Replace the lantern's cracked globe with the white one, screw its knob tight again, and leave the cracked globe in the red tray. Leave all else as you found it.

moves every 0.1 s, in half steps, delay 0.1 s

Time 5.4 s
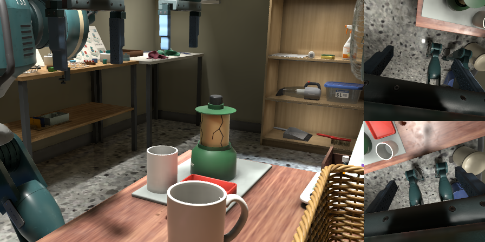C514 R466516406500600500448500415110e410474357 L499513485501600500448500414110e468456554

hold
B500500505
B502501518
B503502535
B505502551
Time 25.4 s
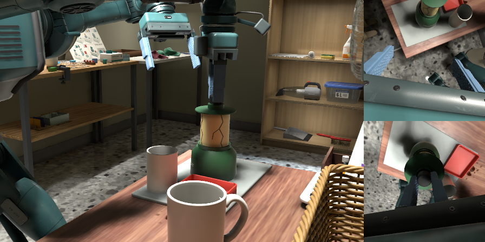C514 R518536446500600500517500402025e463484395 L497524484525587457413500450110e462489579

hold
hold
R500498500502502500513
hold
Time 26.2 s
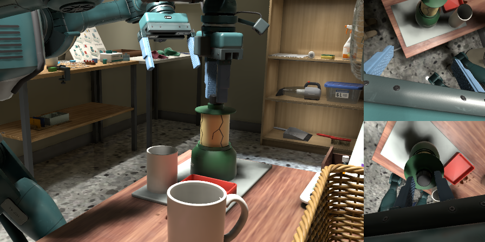C514 R518536446500600500539500408038e463484395 L497524484525587457413500450110e462489579

R500500500500594500500
R500500500500618500500
R502500500500624502500
R500500500500624502500
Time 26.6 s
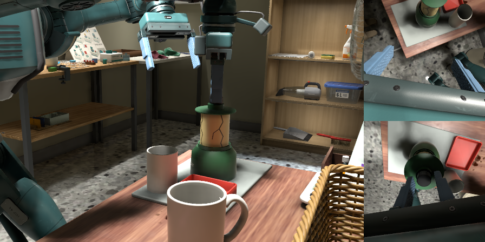C514 R518536446500600500484500401038e462483395 L497524484525587457413500450110e462489579

R500500500500624500500
R500500500500624500500e496484501
R500500500502624500500
R500500500500624500500
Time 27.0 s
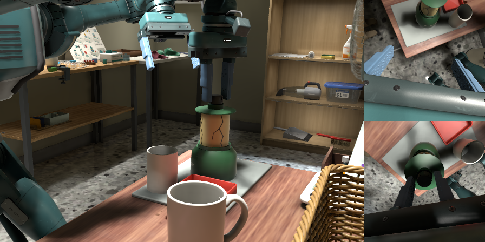C514 R518536446500600500413500451038e462481396 L497524484525587457413500450110e462488579

R500500500500624502500
R500498502500624500500
R500500500500624500500e495482505
R500500500500622500500
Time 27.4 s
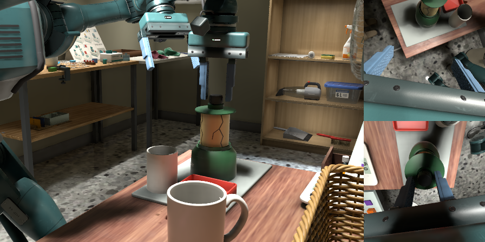C514 R518536446500600500404500527038e462478397 L497524484525587457413500450110e462488579

R502500500500622500500
R500500500500624502500
R500500500500624502500
R500500500500624500500
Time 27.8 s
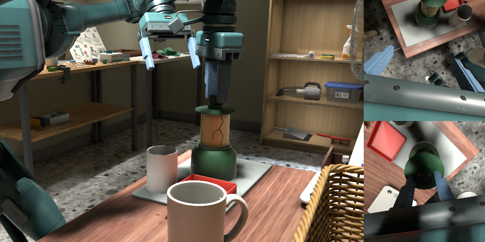C514 R518536446500600500471500596038e461475398 L497524484525587457413500450110e462488579

R500500500500624500500e492478510
R498500500500624500500
R500498500500624500500
R500500500500624502500
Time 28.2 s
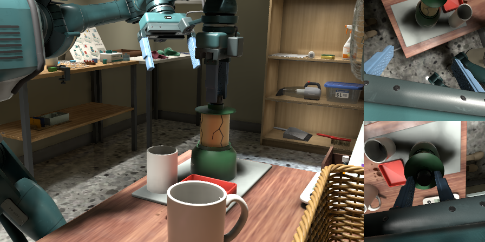C514 R518536446500600500556500583038e459471400 L497524484525587457413500451110e462489579

R500500500500616502482
R500500502500574500500
R500500500500528500500
hold
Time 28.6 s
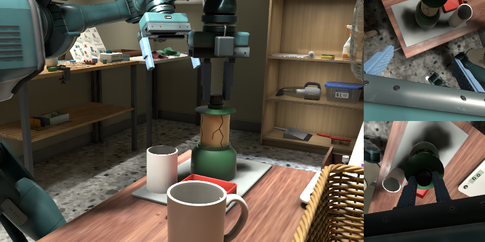C514 R518536446500600500597500524030e458468402 L497524484525587457413500450110e462489579

R500500500500492500500
R500500500500450500500
R500500500500404500500
R500500500500380500500
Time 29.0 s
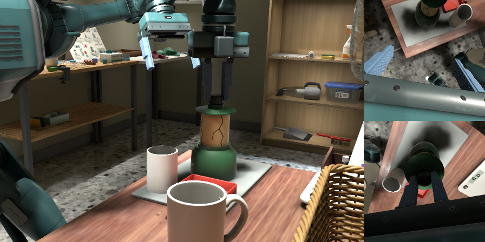C514 R518536446500600500595500533025e458469402 L497524484525587457413500451110e462489579

R500500500500378500500e504514489
R500500500500376498500
R500500500500376498500
R500500500502376500500
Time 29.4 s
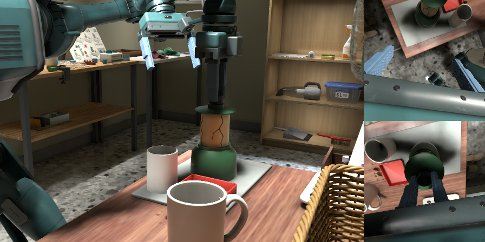C514 R518536446500600500536500593025e460472400 L497524484525587457413500450110e462488579

R500500500502378500500
R500500500500376498500
R500500500500376498500e503510495
R500500500500376500500
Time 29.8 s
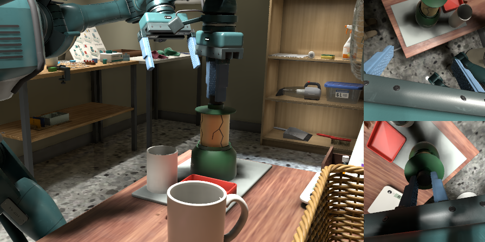C514 R518536446500600500450500586025e461476397 L497524484525587457413500450110e462488579

R500500500500376500500
R500500500500376500500
R500500500500376500500
R500500500500376498500
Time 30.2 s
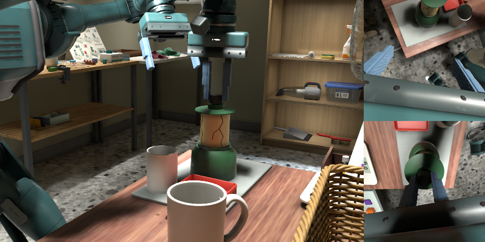C514 R518536446500600500403500526025e462479397 L497524484525587457413500450110e462489579

R500500500500376498500
R500500500500376500500e500506498
R500500500500378500500
R500500500500376500500
